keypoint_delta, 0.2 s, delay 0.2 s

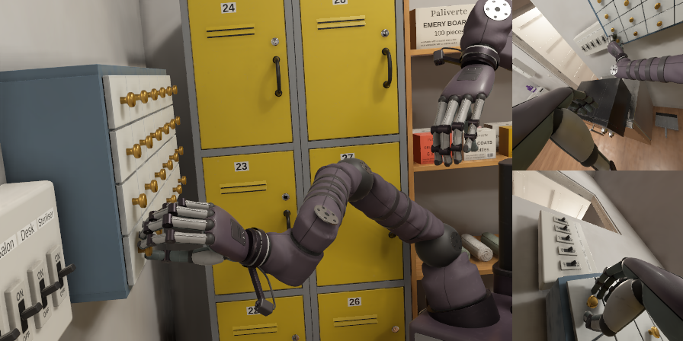R -179 247 797, -100 0 -2, 2 -70 -72, 31, tips 15 19 140, 21 66 140, 4 64 141, -12 64 136, -27 67 121. L 345 161 954, 0 100 0, 68 0 73, 114, tips 15 24 137, 21 -109 141, 4 -109 141, -13 -110 136, -28 -111 118. Camera 1565, -1 17 98, 100 8 0

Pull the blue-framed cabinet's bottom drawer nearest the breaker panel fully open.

R497501500500490490500508508t500507500i500493500m500492500r500492500l500492500 L500500500
